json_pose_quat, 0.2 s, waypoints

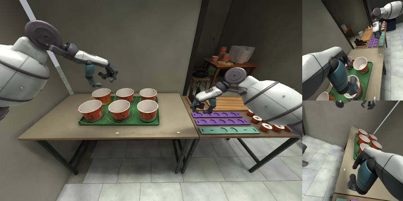R 679 -297 1004, -10 1 -100, 21 98 -1, 10, tips 24 37 133, 26 79 135, 9 54 93. L 683 225 1193, 3 -11 -99, -68 73 -10, 24, tips 24 -26 134, 25 -86 135, 9 -54 93. Base. Head 0 35. Camera 221 0 1416, 82 0 -57, 0 -100 0
{"right": {"position": [0.679, -0.297, 1.004], "rotation": [0.048, -0.107, -0.993, 0.002], "gripper": 0.010, "thumb": [0.024, 0.037, 0.133], "index": [0.026, 0.079, 0.135], "middle": [0.009, 0.054, 0.093]}, "left": {"position": [0.683, 0.225, 1.193], "rotation": [0.009, 0.366, -0.929, 0.058], "gripper": 0.024, "thumb": [0.024, -0.026, 0.134], "index": [0.025, -0.086, 0.135], "middle": [0.009, -0.054, 0.093]}, "base": [0.000, 0.000, 0.000], "head": [0.002, 0.610]}

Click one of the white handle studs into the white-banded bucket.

{"right": {"position": [0.681, -0.284, 0.984], "rotation": [0.060, -0.007, -0.998, 0.013], "index": [0.026, 0.080, 0.135]}, "left": {"position": [0.682, 0.220, 1.162], "rotation": [0.040, 0.204, -0.977, 0.052], "gripper": 0.014, "thumb": [0.024, -0.034, 0.133], "index": [0.026, -0.081, 0.135]}}
